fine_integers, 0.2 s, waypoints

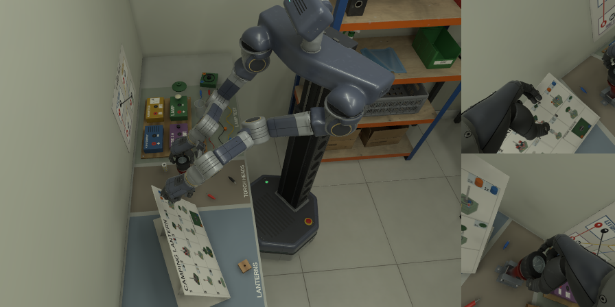R 489 -189 192, 0 0 -100, 76 -65 0, 39, tips 15 10 124, 15 84 126, 7 45 63, -10 42 56, -22 42 51. L 615 -6 298, 0 0 -100, -79 61 0, 50, tips 15 -14 124, 24 -79 125, 6 -80 126, -10 -40 66, -21 -39 59. Base. Camera 871 578 1379, -38 -45 -81, -77 64 0
48871,-18864,19157,-28486,-13204,-39,3933,1453,1022,12441,1528,8396,12560,651,4513,6291,-1045,4233,5612,-2193,4184,5128,61524,-556,29756,13782,-28215,-22,5041,1540,-1395,12420,2390,-7913,12548,595,-7960,12552,-961,-3987,6613,-2122,-3911,5918,0,0,0

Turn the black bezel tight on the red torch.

48854,-18913,19161,-25480,-18331,-31,4235,1465,886,12438,1574,8573,12559,654,4441,6270,-1066,4259,5579,-2154,4182,5129,61492,-584,29790,13787,-28224,-28,5030,1548,-1405,12422,2386,-7919,12545,592,-7966,12548,-965,-3978,6608,-2148,-3957,5876,-3,-3,0
